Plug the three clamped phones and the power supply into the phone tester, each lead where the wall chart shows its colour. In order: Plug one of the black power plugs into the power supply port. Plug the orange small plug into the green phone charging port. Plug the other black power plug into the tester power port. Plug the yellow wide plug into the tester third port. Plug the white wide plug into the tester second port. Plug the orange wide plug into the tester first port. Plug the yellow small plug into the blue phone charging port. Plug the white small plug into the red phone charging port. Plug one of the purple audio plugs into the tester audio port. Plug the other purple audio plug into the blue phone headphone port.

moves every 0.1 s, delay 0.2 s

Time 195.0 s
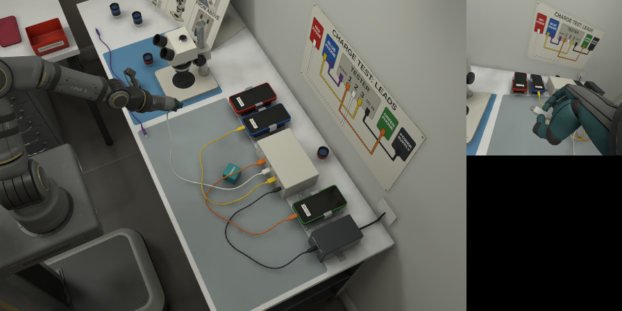C561 R455781449507590543599499486002t515529590i515550592m506538552e372690402

hold
B502503500
B510512500
B520524500
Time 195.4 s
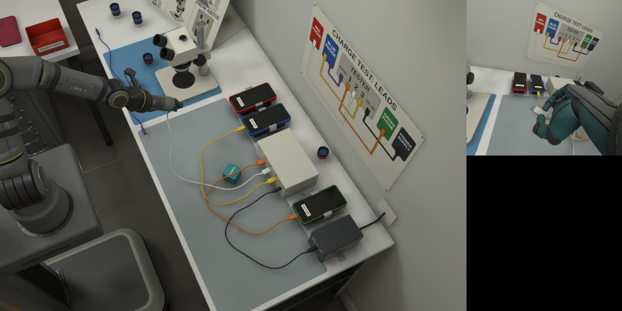C561 R455781449507590543599499486002t515529590i515550592m506538552e372690402

B529534500
B535541500
B537543500
B534540500
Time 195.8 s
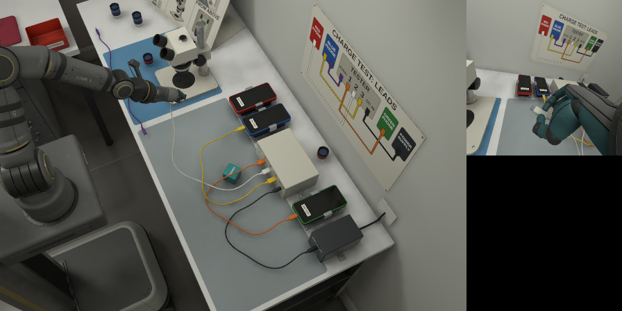C561 R458781462507590543599499486002t515529590i515550592m506538552e376691419

B527532500
B518521500
B508509500
hold
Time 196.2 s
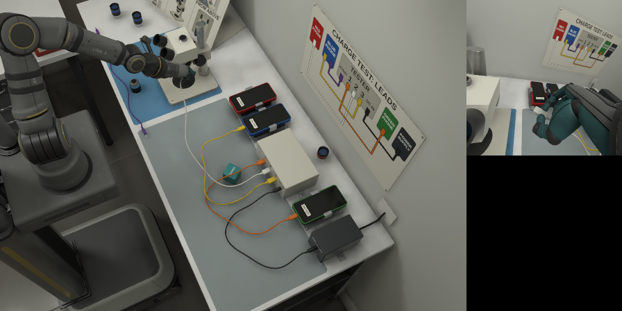C561 R464782482507590543599499486002t515529590i515550592m506538552e381690436

hold
hold
hold
hold
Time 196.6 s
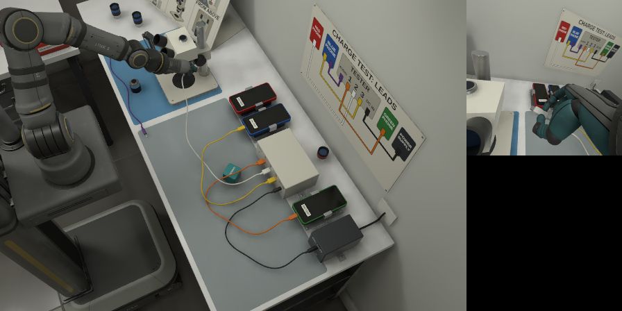C561 R464781483507590543599499486002t515529590i515550592m506538552e381690436

hold
R502501498500502500500
R503503496500504500500
R504507494500507500500
R505510491500511501500
